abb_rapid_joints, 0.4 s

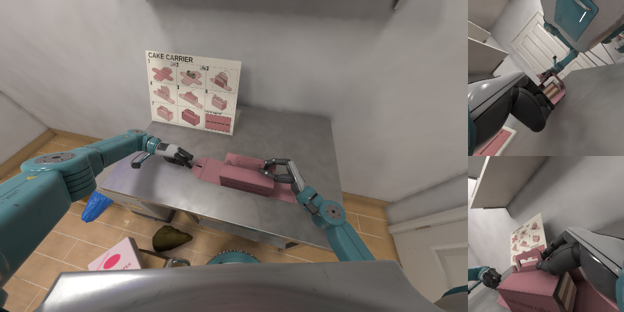R joints -14 20 -9 116 104 -19 -19, 412 -108 98, 32 93 -20, 93 -26 27, 0, tips 17 38 125, 19 53 123, 3 45 119. L joints 67 27 -95 32 -13 93 56, 473 157 27, -19 -65 -74, 21 71 -67, 0, tips 21 -44 80, 18 -42 122, 6 -44 75. Torso joints 297. Base. Head -2 54. Camera 145 -2 543, 58 -2 -81, -3 -100 0
T_ROB_R: MoveAbsJ [-14.4,19.8,-9.5,116.1,103.8,-18.8,-19.1], vmax, fine, tool0;
T_ROB_R: g_MoveTo 0.0;
T_ROB_R: Set_thumb [17.1,37.5,124.8];
T_ROB_R: Set_index [18.7,53.1,123.5];
T_ROB_R: Set_middle [3.5,45.1,119.0];
T_ROB_L: MoveAbsJ [67.4,26.6,-95.1,32.1,-13.3,92.5,55.7], vmax, fine, tool0;
T_ROB_L: g_MoveTo 0.0;
T_ROB_L: Set_thumb [20.9,-43.6,80.4];
T_ROB_L: Set_index [18.3,-41.8,122.2];
T_ROB_L: Set_middle [6.1,-43.9,74.8];
Set_torso [297.4];
Set_base [0.0,0.0,0.0];
Set_head [-1.7,54.4];

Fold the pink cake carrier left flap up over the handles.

T_ROB_R: MoveAbsJ [-14.3,19.4,-9.5,115.8,103.8,-19.0,-19.6], vmax, fine, tool0;
T_ROB_R: Set_thumb [11.7,62.6,113.9];
T_ROB_R: Set_index [19.7,37.9,116.4];
T_ROB_R: Set_middle [5.4,39.0,115.2];
T_ROB_L: MoveAbsJ [66.4,25.0,-93.9,29.4,-11.5,95.6,55.8], vmax, fine, tool0;
T_ROB_L: Set_thumb [21.1,-44.9,80.2];
T_ROB_L: Set_index [16.6,-53.5,125.9];
T_ROB_L: Set_middle [6.2,-44.1,74.9];
Set_base [-0.1,-0.2,0.0];
